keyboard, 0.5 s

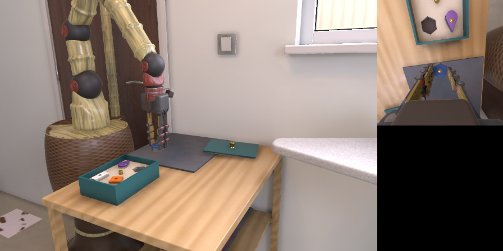R -127 340 1021, -1 100 2, -82 -2 57, 40. Camera 436, -1 27 96, 100 3 0

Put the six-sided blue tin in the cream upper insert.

> a40 r4 s97 q4 x8
